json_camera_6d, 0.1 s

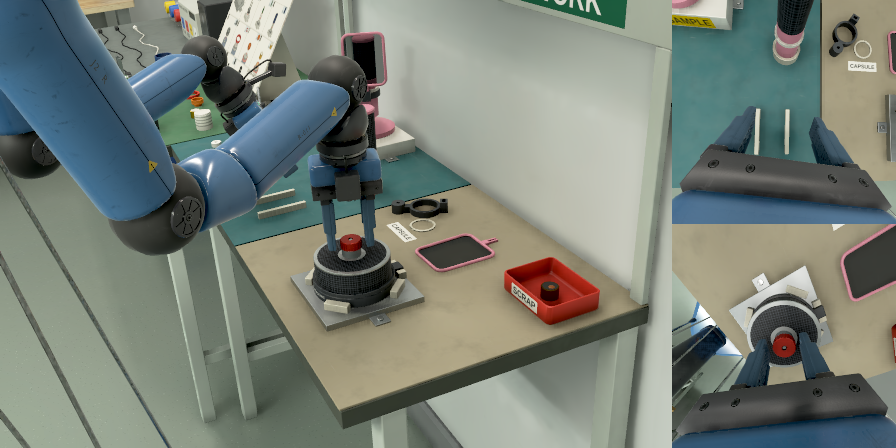R 20 19 1105, 8 88 46, 99 -12 5, 43. L -93 -114 1372, 54 68 49, 24 43 -87, 76. Base. Camera 616, -8 -88 -46
{"right": {"position": [0.020, 0.019, 1.105], "rotation": [-0.094, -0.451, 0.887, 0.992, -0.118, 0.045], "gripper": 0.043}, "left": {"position": [-0.093, -0.114, 1.372], "rotation": [0.804, -0.591, -0.067, 0.241, 0.427, -0.871], "gripper": 0.076}, "base": [0.000, 0.000, 0.000]}

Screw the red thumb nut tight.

{"right": {"position": [0.019, 0.010, 1.101], "rotation": [-0.093, -0.452, 0.887, 0.992, -0.117, 0.045], "gripper": 0.043}, "left": {"position": [-0.092, -0.114, 1.372], "rotation": [0.805, -0.589, -0.068, 0.241, 0.429, -0.871], "gripper": 0.076}, "base": [0.000, 0.000, 0.000]}
